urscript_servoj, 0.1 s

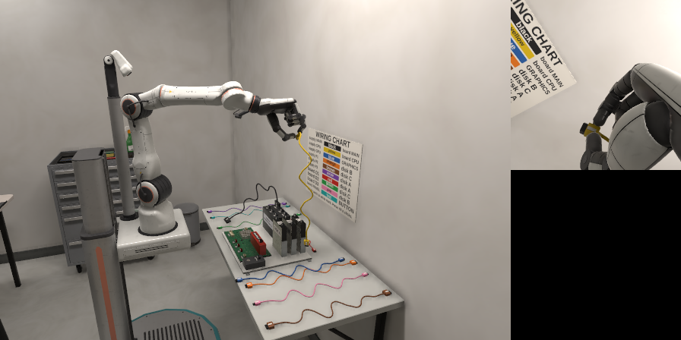R joints 37 -13 102 -126 -36 114, 595 -287 587, 47 -39 -79, 88 14 45, 4, tips 24 49 155, 25 84 157, 9 64 89, -14 61 79, -31 59 72. Torso joints 535. Base. Camera 33 -1345 814, 33 90 -29, 94 -34 -1
servoj([0.6517, -0.2207, 1.7796, -2.1933, -0.6359, 1.9884])
rq_move(248)
set_thumb([0.024, 0.049, 0.155])
set_index([0.025, 0.084, 0.157])
set_middle([0.009, 0.064, 0.089])
set_ring([-0.014, 0.061, 0.079])
set_little([-0.031, 0.059, 0.072])
set_torso([0.535])
set_base([0.000, 0.000, 0.0000])

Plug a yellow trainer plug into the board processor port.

servoj([0.6513, -0.2245, 1.7847, -2.1794, -0.6284, 1.9710])
rq_move(255)
set_thumb([0.026, 0.065, 0.147])
set_index([0.028, 0.070, 0.150])
set_ring([-0.014, 0.062, 0.079])
